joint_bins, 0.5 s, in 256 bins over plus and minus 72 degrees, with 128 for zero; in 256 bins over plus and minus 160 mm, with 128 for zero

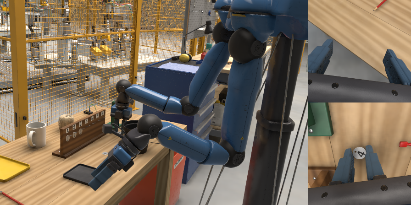R joints 6 14 93 -1 -104 -85, 524 -264 19, 4 -2 -100, -98 20 -4, 24. L joints 23 -6 123 0 -73 160, 501 393 123, 65 28 -71, 15 -96 -24, 94. Torso joints 708. Base. Camera 322 1268 635, 3 -96 -29, -100 -5 8

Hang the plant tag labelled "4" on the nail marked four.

116 122 156 120 123 113 53 128 128 128 128 128 128 255 128 128 128 128
